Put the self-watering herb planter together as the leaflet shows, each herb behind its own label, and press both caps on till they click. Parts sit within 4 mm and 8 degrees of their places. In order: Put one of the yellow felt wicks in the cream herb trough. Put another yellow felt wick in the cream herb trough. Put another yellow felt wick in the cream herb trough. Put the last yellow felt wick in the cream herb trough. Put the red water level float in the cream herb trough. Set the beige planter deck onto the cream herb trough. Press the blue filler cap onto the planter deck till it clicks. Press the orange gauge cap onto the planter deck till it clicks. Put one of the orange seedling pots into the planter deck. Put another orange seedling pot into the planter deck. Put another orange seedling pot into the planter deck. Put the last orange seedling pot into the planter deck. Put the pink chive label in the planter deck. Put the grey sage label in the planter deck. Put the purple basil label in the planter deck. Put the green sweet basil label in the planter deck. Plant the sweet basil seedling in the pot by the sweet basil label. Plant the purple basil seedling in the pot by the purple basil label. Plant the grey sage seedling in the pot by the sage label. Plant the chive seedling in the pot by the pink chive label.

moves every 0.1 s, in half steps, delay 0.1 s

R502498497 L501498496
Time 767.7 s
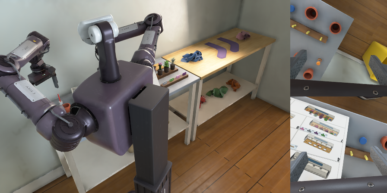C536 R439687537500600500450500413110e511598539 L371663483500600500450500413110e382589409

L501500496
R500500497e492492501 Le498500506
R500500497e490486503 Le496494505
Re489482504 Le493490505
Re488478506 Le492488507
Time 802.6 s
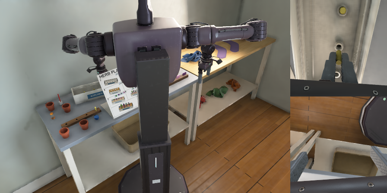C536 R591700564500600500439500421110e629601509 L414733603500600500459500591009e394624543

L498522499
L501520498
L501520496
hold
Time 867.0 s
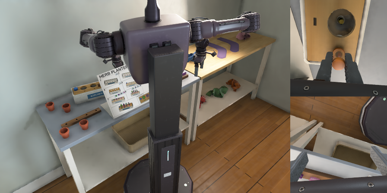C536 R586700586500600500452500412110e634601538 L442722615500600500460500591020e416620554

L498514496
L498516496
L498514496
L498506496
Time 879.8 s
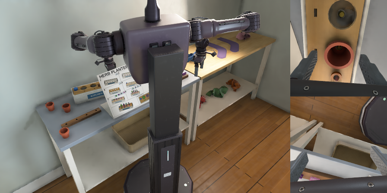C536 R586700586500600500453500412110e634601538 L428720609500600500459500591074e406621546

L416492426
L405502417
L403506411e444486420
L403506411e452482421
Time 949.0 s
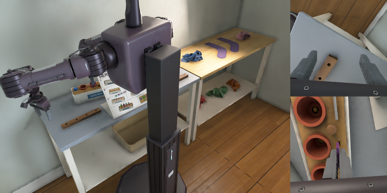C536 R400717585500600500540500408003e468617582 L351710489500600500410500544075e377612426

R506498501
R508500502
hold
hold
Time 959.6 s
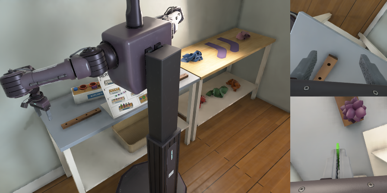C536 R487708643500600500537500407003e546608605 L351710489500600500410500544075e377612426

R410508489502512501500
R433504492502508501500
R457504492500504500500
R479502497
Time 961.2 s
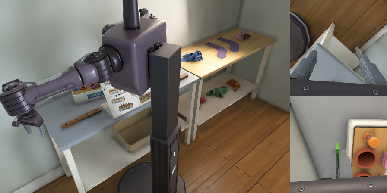C536 R428710628501600500552500414003e497610610 L352710453500600500402500521075e391612400

B500500541
B500500525
hold
hold
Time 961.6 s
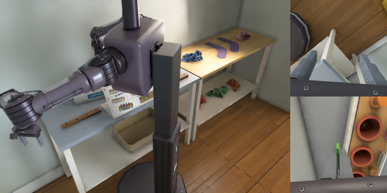C536 R413710619501600501561500420003e480610609 L356710437500600501401500511075e402612387

hold
hold
hold
hold
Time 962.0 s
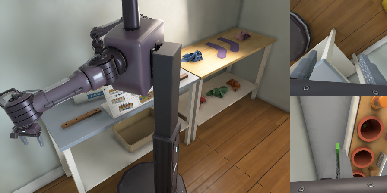C536 R413710620500600500560500420003e480610609 L356710438500600500401500511075e402612387

R490500481500502500500
R479500464500504500500
R465502444500508500500
R456504429500512500500
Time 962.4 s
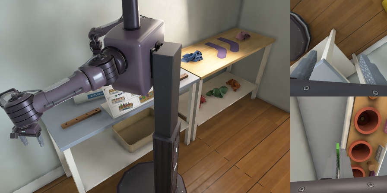C536 R410710615500600500558500419003e478611608 L356710438500600500401500511075e402612387

R449504419500514500500
R445502414500514500500
R446502413500514500500
R447504417500514503500e436510459
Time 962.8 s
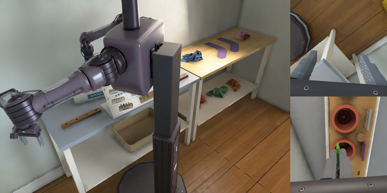C536 R398712597501600500550500413003e467614603 L356710438500600500401500511075e402612387

R450506420500512503500
R456508429499510501500
R470518449500508500500
R483522471
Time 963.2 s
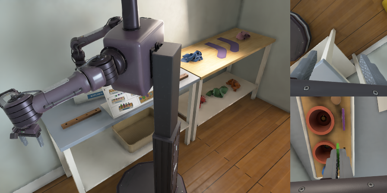C536 R387714580500600500542500409003e456616594 L356710438500600500401500511075e402613387

R495514489
hold
hold
R503498500
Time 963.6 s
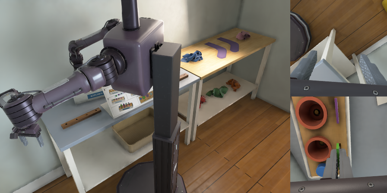C536 R385717578500600500541500409003e452619591 L356710438500600500401500511075e402613387

hold
R501502499
R503508497
R503510497
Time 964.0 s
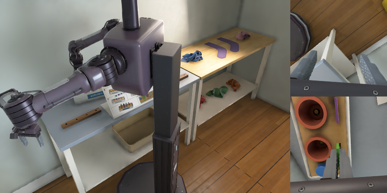C536 R385717578500600500541500409003e452619591 L356710438500600500401500511075e402613387

R501510499
R503508500
R503506500
R503504500
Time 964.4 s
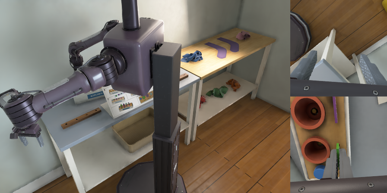C536 R384719577500600500541500409003e452620590 L356710438500600500401500511075e402613387

R504502499
R506500497
hold
R506502500
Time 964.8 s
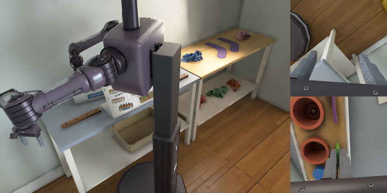C536 R384720577500600501541501409003e451620589 L356710438500600500401500511075e402613387

R504506501
R504510501
R503510500
R503510500
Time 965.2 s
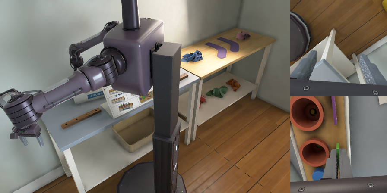C536 R385722577500600500541500409003e451621589 L356710438500600500401500511075e402613387

R503510500499500501500
R503510500
R503510500
R503506500
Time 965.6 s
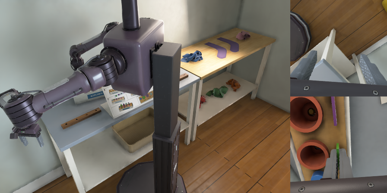C536 R385724577500600500541500409003e451623589 L356710438500600500401500511075e402613387

R503502500
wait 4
R504498501
hold
hold
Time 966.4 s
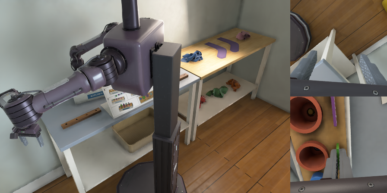C536 R385725577500600500541500409003e451623588 L356710438500600500401500511075e402613387

hold
R504500501500500500510
hold
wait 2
R503492500
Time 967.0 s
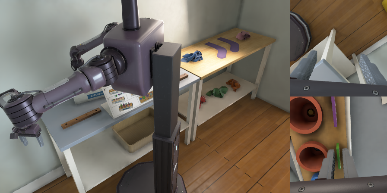C536 R385725577500600500541500409013e451623588 L356710438500600500401500511075e402613387

R503480500
R504480501
R506490500
hold
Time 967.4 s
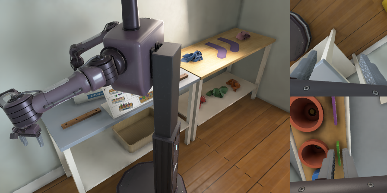C536 R385723577499600500541500409013e452622589 L356710438500600500401500511075e402613387

hold
R510482504500500500540
R522468512500500500540
R548472529500500500540
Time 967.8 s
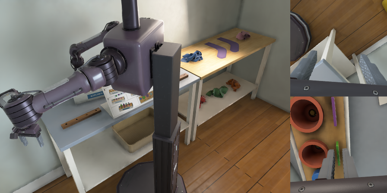C536 R386721577500600500541500409013e453621590 L356710438500600500401500511075e402613387

R574484545500500500540e557482550
R591488559500500500540
R602490565500500500540
R607494567500500500528
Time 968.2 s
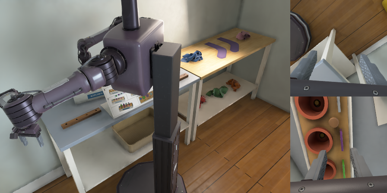C536 R399717586500600500541501409048e466617602 L356710438500600500401500511075e402612387

R605494565
R605492565
R605492565499500499500
R607492564
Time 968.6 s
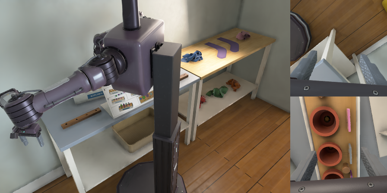C536 R423715601499600500541501409076e489614611 L356710438500600500401500511075e402612387

R607492567
R605492565
R605492565
R607492564
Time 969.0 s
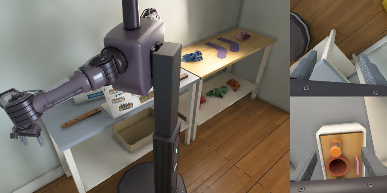C536 R446714616500600500541500409076e512610612 L356710438500600500401500511075e402613387

R605492565
R605490565
R605490565
R604492564e551490478
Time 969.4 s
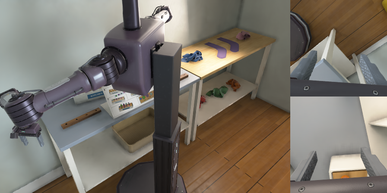C536 R469712630500600500541500409076e530606608 L356710438500600500401500511075e402613387

R604492564e546496478 Le499504504
R607492561
R607492558
R614492551
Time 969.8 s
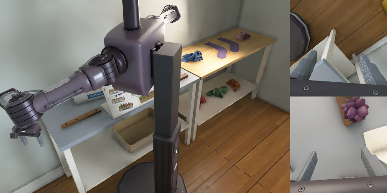C536 R492710645500600499541500409076e541604603 L356710438500600500401500511075e402613387

R614490546
R617494540
R615496536
R601498530
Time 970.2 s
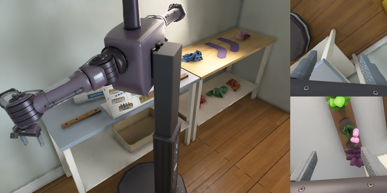C536 R517709655500600499541500409076e547602599 L356710438500600500401500511075e402613387

R583500525e504506499
R563504516e499506501
R541506510e496506504
R520504503e496502504
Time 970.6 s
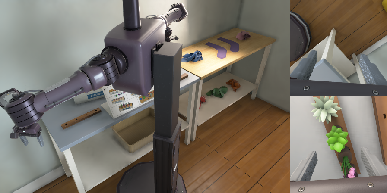C536 R535709661500600500541500409076e548601598 L356710438500600500401500511075e402613387

R506498500
hold
hold
hold
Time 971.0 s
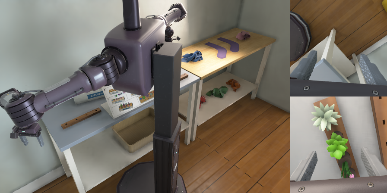C536 R539710662500600500541500409076e548602598 L356710438500600500401500511075e402613387

hold
R501500496
R500500494
R499498496
hold
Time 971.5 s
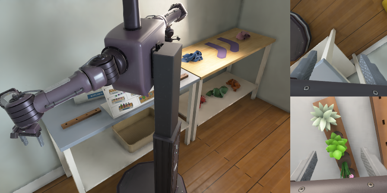C536 R539711662500600500541500409076e548602598 L356710438500600500401500511075e402613387

hold
R496506499
R492516500
R492520500
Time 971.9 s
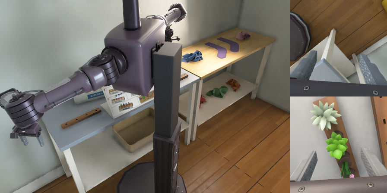C536 R538712662500600500541500409076e548602598 L356710438500600500401500511075e402613387

R494522500
R497542500
R500562500
R501570499503502500500
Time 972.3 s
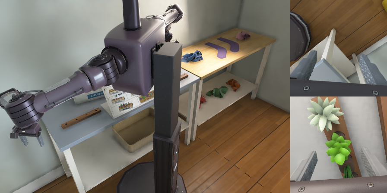C536 R537720662500600499541500409076e544604601 L356710438500600500401500511075e402613387

R501568499
R503546497500500500500
R501520496
hold
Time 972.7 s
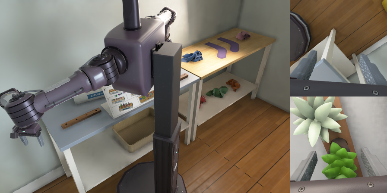C536 R537733663500600499540499409076e534608606 L356710438500600500401500511075e402613387

R501498496
hold
hold
R500500497500500500496
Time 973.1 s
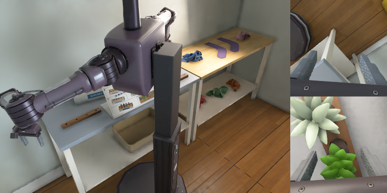C536 R537733662500600500540500409076e533608607 L356710438500600500401500511075e402613387

hold
R501498499
hold
R501498499501500501496
